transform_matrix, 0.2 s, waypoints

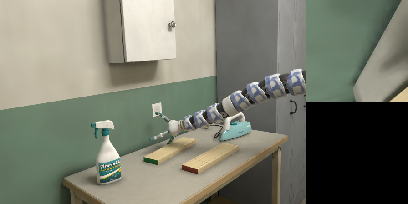R 994 265 99, 89 33 -31, -41 30 -86, 142, tips 0 -109 127, 94 54 130, -95 54 129. Camera -58 1285 517, 71 -68 -16, -70 -72 -6
matrix: 0.189 -0.408 0.893 0.994 -0.897 0.298 0.326 0.265 -0.399 -0.863 -0.310 0.099; gripper: 0.142; thumb: 0.000 -0.109 0.127; index: 0.094 0.054 0.130; middle: -0.095 0.054 0.129

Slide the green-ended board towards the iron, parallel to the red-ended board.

matrix: 0.187 -0.406 0.895 0.996 -0.894 0.307 0.326 0.265 -0.407 -0.861 -0.306 0.108; thumb: 0.000 -0.097 0.137; index: 0.083 0.048 0.138; middle: -0.083 0.047 0.138
